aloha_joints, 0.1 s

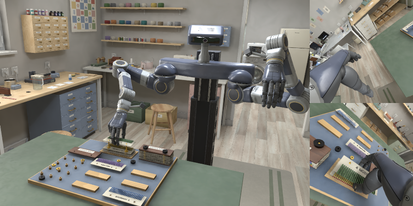R joints 89 101 -103 122 67 -44 46, 414 -322 910, 0 0 -100, 100 0 0, 54, tips 16 12 124, 24 82 126, 6 82 125, -10 42 58, -22 41 52. L joints 60 99 -32 91 80 -115 26, 443 322 1212, 0 0 -100, -100 0 0, 96, tips 15 12 123, 21 -106 124, 4 -106 125, -13 -107 122, -28 -104 102. Torso joints 517. Base. Camera 1509 271 1482, -90 -34 -29, -36 93 3
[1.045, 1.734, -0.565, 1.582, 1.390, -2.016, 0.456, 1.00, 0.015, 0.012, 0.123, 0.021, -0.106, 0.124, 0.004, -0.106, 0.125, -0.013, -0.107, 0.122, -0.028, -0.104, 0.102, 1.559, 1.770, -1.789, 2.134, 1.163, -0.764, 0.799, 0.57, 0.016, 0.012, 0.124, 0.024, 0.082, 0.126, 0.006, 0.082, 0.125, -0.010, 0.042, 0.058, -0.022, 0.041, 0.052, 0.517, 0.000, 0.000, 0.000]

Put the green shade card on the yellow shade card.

[1.045, 1.734, -0.565, 1.582, 1.390, -2.016, 0.456, 1.00, 0.015, 0.012, 0.123, 0.021, -0.106, 0.124, 0.004, -0.106, 0.125, -0.013, -0.107, 0.122, -0.028, -0.104, 0.102, 1.558, 1.770, -1.789, 2.134, 1.163, -0.765, 0.801, 0.41, 0.015, 0.020, 0.124, 0.023, 0.079, 0.125, 0.006, 0.077, 0.124, -0.010, 0.042, 0.057, -0.021, 0.040, 0.053, 0.517, 0.000, 0.000, 0.000]
